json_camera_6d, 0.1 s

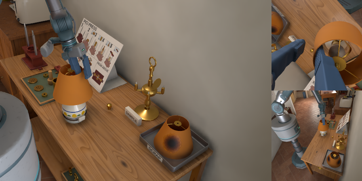R -242 -63 1219, 22 85 48, -89 -3 46, 30. Base. Camera 948, 7 -80 -59
{"arm": {"position": [-0.242, -0.063, 1.219], "rotation": [-0.404, 0.527, -0.747, -0.888, -0.033, 0.458], "gripper": 0.030}, "base": [0.000, 0.000, 0.000]}

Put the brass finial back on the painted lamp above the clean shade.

{"arm": {"position": [-0.246, -0.070, 1.216], "rotation": [-0.404, 0.528, -0.747, -0.888, -0.033, 0.458], "gripper": 0.030}, "base": [0.000, 0.000, 0.000]}
